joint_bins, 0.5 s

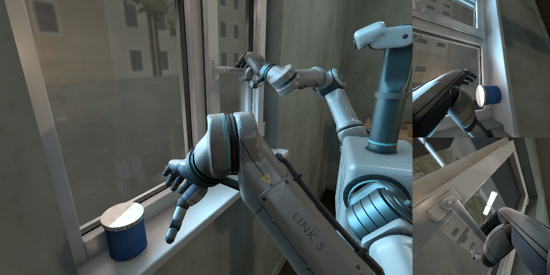R joints 155 36 72 115 -94 -130 130, 498 -147 430, 78 -52 -36, 30 -19 93, 27, tips 15 20 122, 21 61 123, 4 63 124, -13 63 120, -28 59 107. L joints 128 101 95 115 -43 -99 -22, 433 403 185, 48 28 -83, -50 87 0, 93, tips 12 27 114, 21 -120 108, 4 -122 112, -12 -122 109, -29 -116 87. Torso joints 769. Camera 197 709 448, 44 -85 -29, -89 -45 -4

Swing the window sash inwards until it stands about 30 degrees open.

118 172 176 174 131 133 104 0 131 156 117 127 114 123 129 118 124 129 125 127 128 127 128 128 128 128 127 128 129 127 255 128 128 128 128 128 128 128 128 128 128 128 128 128 128 128 128
